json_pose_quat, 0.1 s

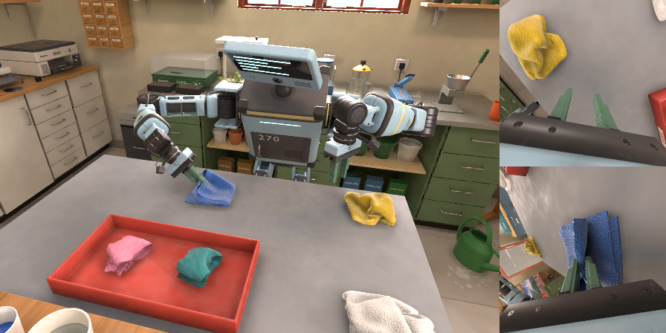R 456 -248 858, 0 73 -69, 1 -69 -73, 11. L 507 223 984, 0 0 -100, 76 -65 0, 39. Base. Camera 1348 124 1476, -85 -18 -50, -22 98 2
{"right": {"position": [0.456, -0.248, 0.858], "rotation": [0.396, -0.918, -0.004, -0.001], "gripper": 0.011}, "left": {"position": [0.507, 0.223, 0.984], "rotation": [0.002, -0.907, -0.420, 0.000], "gripper": 0.039}, "base": [0.000, 0.000, 0.000]}

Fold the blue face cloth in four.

{"right": {"position": [0.457, -0.256, 0.842], "rotation": [0.412, -0.911, -0.004, -0.001], "gripper": 0.006}}
